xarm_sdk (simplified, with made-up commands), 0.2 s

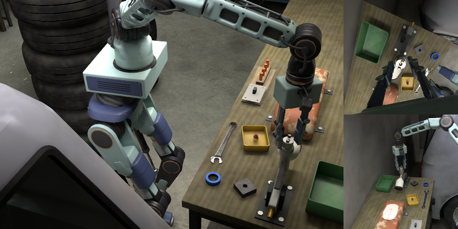R 559 -275 198, 1 -1 -100, -88 -48 0, 44. Base. Camera 495 -1119 899, -23 76 -61, 96 26 -4
arm.set_servo_cartesian([558.8, -275.4, 197.9, -179.9, -0.5, -61.2])
arm.set_gripper_position(272)
base.move(0.0, 0.0, 0.0)

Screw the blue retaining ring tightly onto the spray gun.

arm.set_servo_cartesian([558.8, -275.4, 202.0, -179.9, -0.5, -61.2])
base.move(-0.1, 0.1, 0.0)
